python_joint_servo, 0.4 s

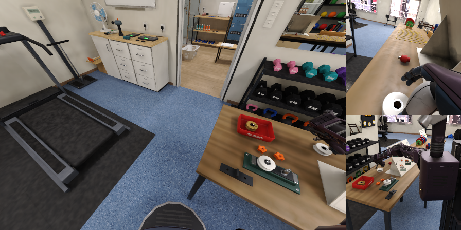R joints 88 66 -120 50 -123 68 -35, 437 -688 52, 32 -38 -87, -67 -74 7, 74, tips 13 -4 104, 20 83 106, 6 82 105, -9 34 55, -18 32 50. Torso joints 655. Base. Camera 131 2 526, 68 5 -73, 7 -100 0
arm.servo_j([1.530, 1.145, -2.098, 0.877, -2.152, 1.183, -0.614])
arm.gripper.move(0.074)
arm.move_thumb(0.013, -0.004, 0.104)
arm.move_index(0.020, 0.083, 0.106)
arm.move_middle(0.006, 0.082, 0.105)
arm.move_ring(-0.009, 0.034, 0.055)
arm.move_little(-0.018, 0.032, 0.050)
torso.move(0.655)
base.move(0.000, 0.000, 0.000)

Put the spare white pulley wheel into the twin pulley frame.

arm.servo_j([1.436, 1.112, -2.095, 0.811, -2.123, 1.113, -0.586])
arm.gripper.move(0.066)
arm.move_thumb(0.013, 0.002, 0.105)
arm.move_index(0.020, 0.079, 0.106)
arm.move_middle(0.005, 0.079, 0.105)
arm.move_little(-0.018, 0.033, 0.050)
